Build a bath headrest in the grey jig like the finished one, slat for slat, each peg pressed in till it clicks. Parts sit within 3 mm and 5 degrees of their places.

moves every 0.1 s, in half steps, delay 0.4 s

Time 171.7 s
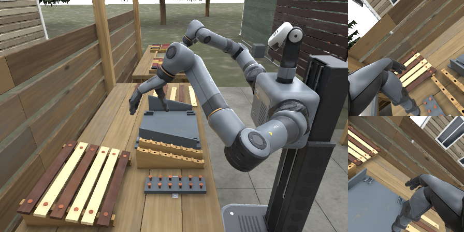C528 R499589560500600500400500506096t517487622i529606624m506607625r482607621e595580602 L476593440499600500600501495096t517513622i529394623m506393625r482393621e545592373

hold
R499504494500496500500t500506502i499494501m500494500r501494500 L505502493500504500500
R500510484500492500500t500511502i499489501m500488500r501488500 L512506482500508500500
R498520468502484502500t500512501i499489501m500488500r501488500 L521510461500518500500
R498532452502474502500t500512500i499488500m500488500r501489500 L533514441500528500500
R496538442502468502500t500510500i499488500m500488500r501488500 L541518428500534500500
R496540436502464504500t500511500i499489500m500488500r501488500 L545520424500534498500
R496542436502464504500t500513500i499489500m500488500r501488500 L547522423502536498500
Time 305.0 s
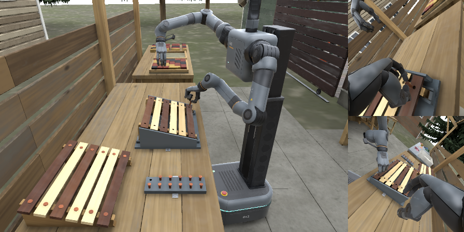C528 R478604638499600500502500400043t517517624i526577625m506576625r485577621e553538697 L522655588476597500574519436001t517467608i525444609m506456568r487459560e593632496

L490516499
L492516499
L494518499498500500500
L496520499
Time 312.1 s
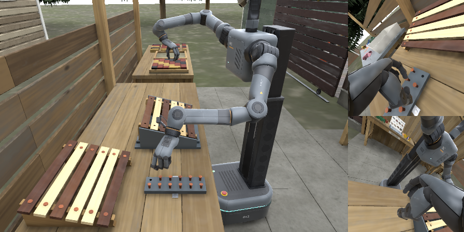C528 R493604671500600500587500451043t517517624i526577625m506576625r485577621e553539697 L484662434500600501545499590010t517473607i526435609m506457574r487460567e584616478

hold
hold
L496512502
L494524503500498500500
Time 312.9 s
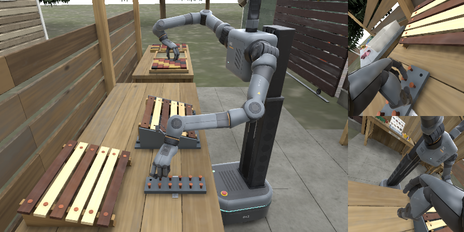C528 R493604671500600500587500451043t517517624i526577625m506576625r485577621e553539697 L484669434500600500545500590010t517473607i526435609m506457574r487460567e582617480

L502500500
Lt500498500i500503500
Lt500496500i500505500
Lt500496500i500505500
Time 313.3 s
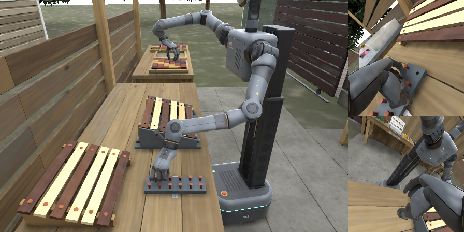C528 R493604671500600500587500451043t517517624i526577625m506576625r485577621e553539697 L483672434500600500544500590010t517473607i526435609m506457574r487460567e582618481

Lt500497500i500505500
Lt500498500i500505500
Lt500498500i500505500
Lt500501499i500501499
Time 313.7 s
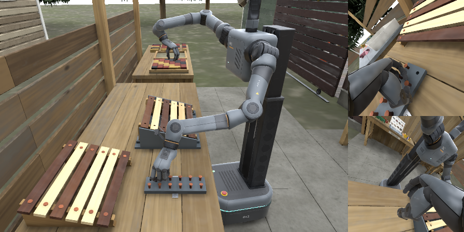C528 R493604671500600500587500451043t517517624i526577625m506576625r485577621e553539697 L483672434500600500544500590005t517470608i525439609m506457574r487460567e582618481

Lt501499498i500503497m500500499r500500498
Lt501497498i500503497m500500497r500500497
Lt501498499i500502499
Lt500496499i500503500m500500497r500500497
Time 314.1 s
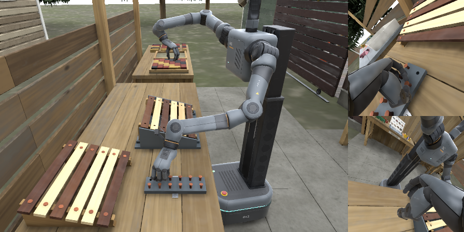C528 R493604671500600500587500451043t517517624i526577625m506576625r485577621e553539697 L483672434500600500544500590003t517469608i525443610m506457574r487460567e582618481

Lm500500497r500500497
Lm500500497
Lt501495499i500503499m500500497r500499498
Lt501494498i499505498r500499498
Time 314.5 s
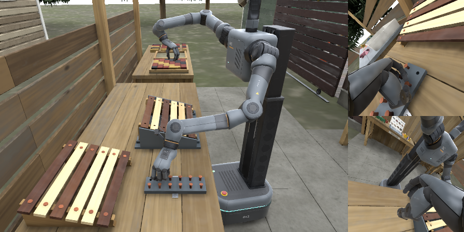C528 R493604671500600500587500451043t517517624i526577625m506576625r485577621e553539697 L483672434500600500544500590002t517469607i525444608m506457571r487460563e582618481

L500500500t501493498m500500497r500499498
L500486500r500499497
L501468504t502495498i500503499m500499498
L505442520498502500500e516492484
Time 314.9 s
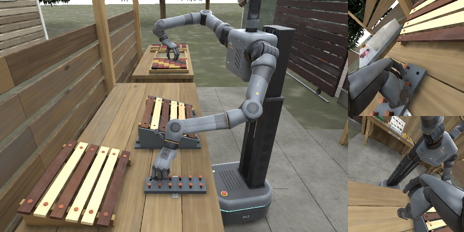C528 R493604671500600500587500451043t517517624i526577625m506576625r485577621e553539697 L483672434500600500544500590001t517468607i525445608m506456568r487459560e582618481

L507422539498506500500t502496498m500500501r500500501
L509416555500508500500
L513422567500510500500
L514432579498516500500m500500501r500501502
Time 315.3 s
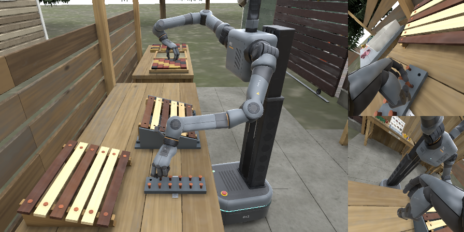C528 R493604671500600500587500451043t517517624i526577625m506576625r485577621e553539697 L483665436500600500545500589001t516468608i525445609m506456565r487458558e584617479

L516444589498520500500
L516462593498526502500
L517480597498534502500e534508500
L519492596496536502500e536506499
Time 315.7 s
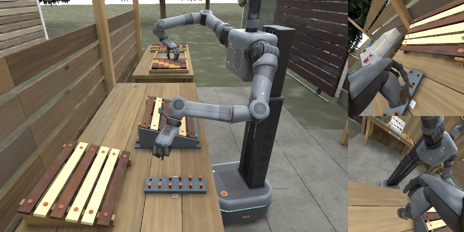C528 R493604671500600500587500451043t517517624i526577625m506576625r485577621e553539697 L486648450499600498552502585001t517468608i525445609m506456567r487458559e589617478

L516498595496536502500e534506502
L516500593498536502500e529508502
L516502593498536502500e527506503
L516502595497536504500e522504501
